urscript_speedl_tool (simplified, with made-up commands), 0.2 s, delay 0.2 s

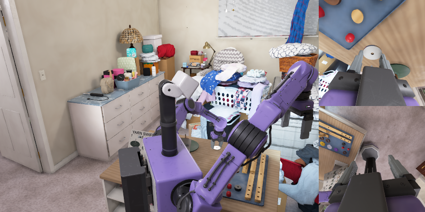R 475 431 842, 0 100 0, 20 0 -98, 94. L 349 896 1559, -5 97 24, -97 1 -23, 49. Base. Camera 1770, -2 34 94, 100 6 0

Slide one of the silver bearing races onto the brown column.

right: speedl(in_tool([0.000, 0.000, 0.000, 0.00, 0.00, 0.00]), a=5)
right: rq_move(0)
left: speedl(in_tool([-0.194, 0.125, -0.017, -0.05, -0.02, -0.36]), a=5)
left: rq_move(147)
set_base([0.000, 0.000, 0.00])
